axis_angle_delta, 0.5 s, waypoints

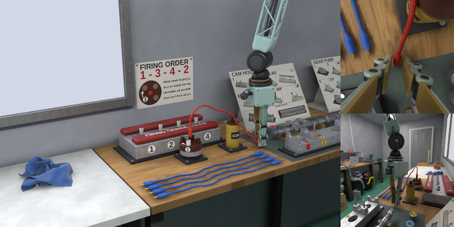R 259 -601 40, -5 2 -100, -35 -93 0, 24. Camera 1348 615 653, -46 -84 -29, -87 48 -3

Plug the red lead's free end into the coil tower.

position: 0.0 0.0 0.0; rotation: 0.51 0.09 -0.86 0.6; gripper: 0.0
